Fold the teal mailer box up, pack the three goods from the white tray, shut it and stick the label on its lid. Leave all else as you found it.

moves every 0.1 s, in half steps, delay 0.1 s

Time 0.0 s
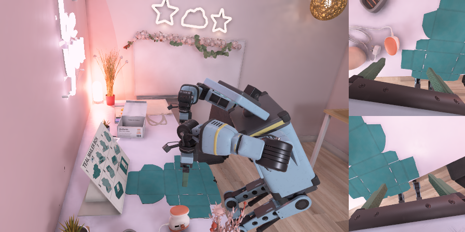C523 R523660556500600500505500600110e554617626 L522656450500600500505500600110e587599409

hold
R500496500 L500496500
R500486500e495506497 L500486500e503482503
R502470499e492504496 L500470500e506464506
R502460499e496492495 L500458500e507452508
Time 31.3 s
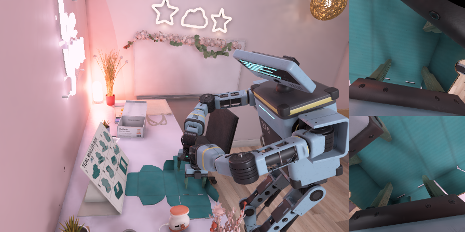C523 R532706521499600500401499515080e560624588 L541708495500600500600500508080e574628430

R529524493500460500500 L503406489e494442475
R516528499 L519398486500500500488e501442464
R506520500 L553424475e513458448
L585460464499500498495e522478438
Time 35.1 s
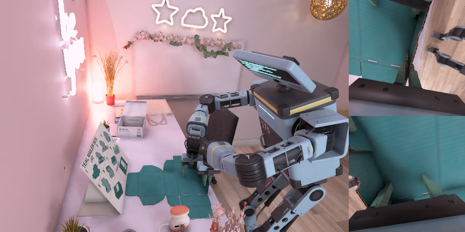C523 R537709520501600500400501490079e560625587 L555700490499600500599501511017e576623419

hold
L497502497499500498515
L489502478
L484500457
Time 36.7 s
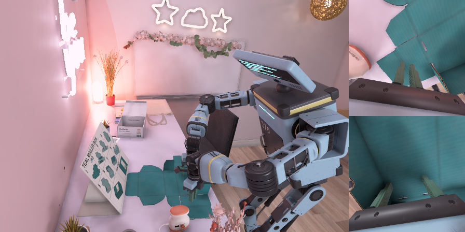C523 R537709520500600500400501490079e560625587 L533701464500600500554500584012e582623409

L444510476500434500500
L445508478498438501495
L454508481498448501500
L466506486501460502500
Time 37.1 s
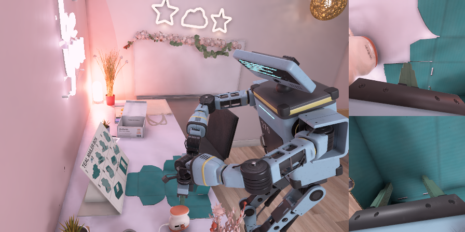C523 R537709520500600500400501490079e560625587 L521703459501600500508500600000e579625415

L482504491501478502500
hold
hold
hold
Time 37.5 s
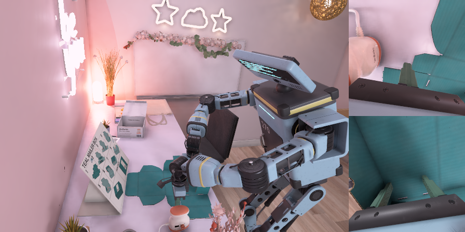C523 R537709520501600500400501490079e560625587 L516704457500600500489500599000e578626417

L496516499494500500500
L491532499489500499500
L494532500491500499500
L496520501497500499500
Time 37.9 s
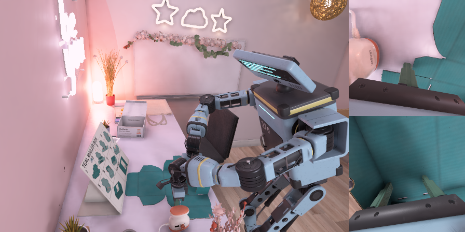C523 R537709520501600500400501490079e560625587 L515708457500600495489505599000e577628420

L498510507502500499500
L497506511506500500500
L497506518509500501500
L498504521509500501500e498498501
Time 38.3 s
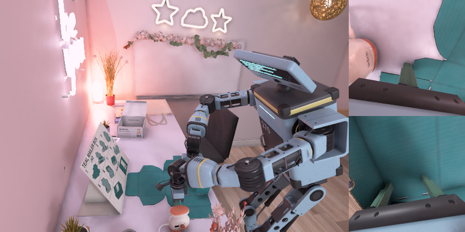C523 R537709520500600500400500490079e560625587 L515709458500600497488503599000e577629422

L499502517509502501500
L500496513511502501500
L499488515521500502500
L500476519530500503500
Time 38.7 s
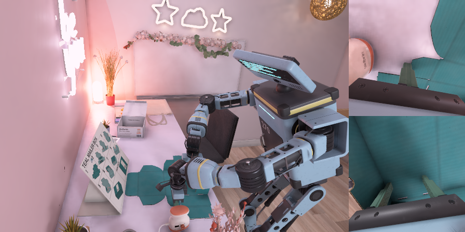C523 R537709520501600500400501490079e560625587 L515708459499600504488496599000e578629420

L498466521528502503500
L497460530521502502500
L496458545504500499500
L496462558485500499500
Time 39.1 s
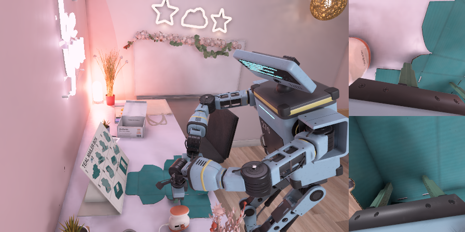C523 R538709520501600501400501490080e560625587 L514701462498598519488481597000e580628415

L496478566474502498500
R496502501500500500500 L498506492504500499500
hold
L499512471509498501500
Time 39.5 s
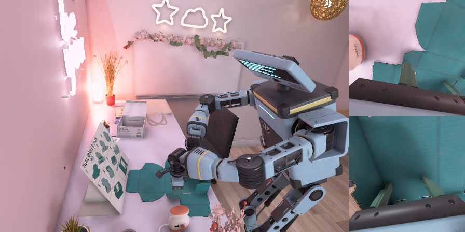C523 R538709520502600500401502490079e560625587 L513698465498599513487487598000e577625420

hold
hold
L501500502
L499502498
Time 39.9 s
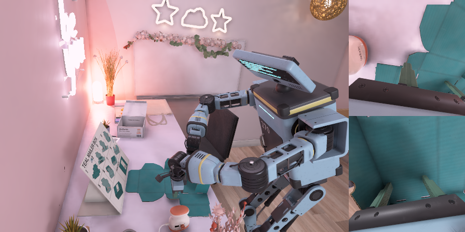C523 R537709520501600500401501490080e560625587 L513697466498599515488485598000e578626417

R504502501498506501500 L501508489489506499500
R508502506499510503500 L500516479478514497500
R506510506499508503500 L499528484480512496500
R503520503 L499542496
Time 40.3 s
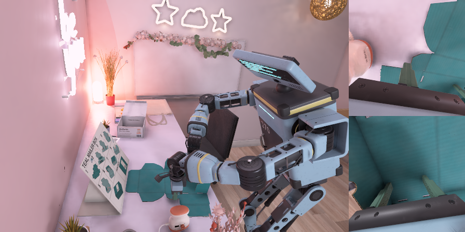C523 R538709521500600500400500495079e561625588 L513700463499600505494495600000e577626419

R503522501 L501538508506500500500
R503522501 L499520517517500501500
L496494520521500502500
L498480526523500501500e507496481
